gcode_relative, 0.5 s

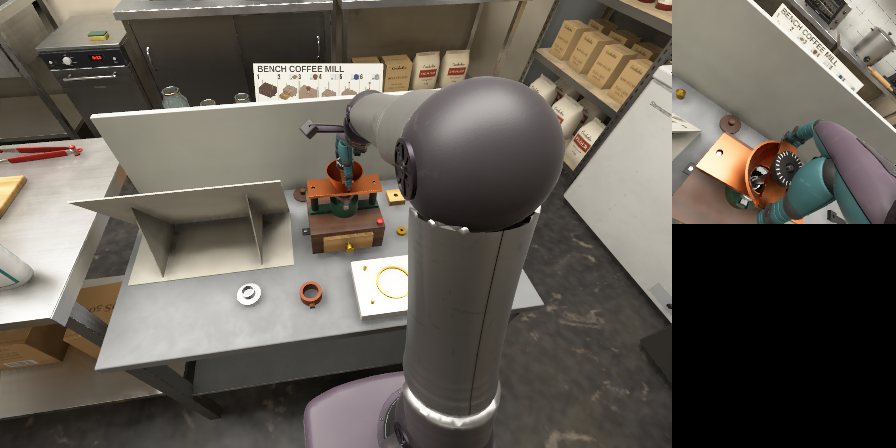R 599 28 986, 0 1 -100, 100 -1 0, 88, tips 15 -4 125, 24 99 126, 6 98 125, -10 43 56, -22 42 51. Base. Head -9 50. Camera 18 142 1484, 63 -10 -77, -15 -99 0

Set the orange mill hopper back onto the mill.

G91 G1 X4.0 Y-3.1 Z-10.3 A1.6 B2.5 C0.1 S72.7
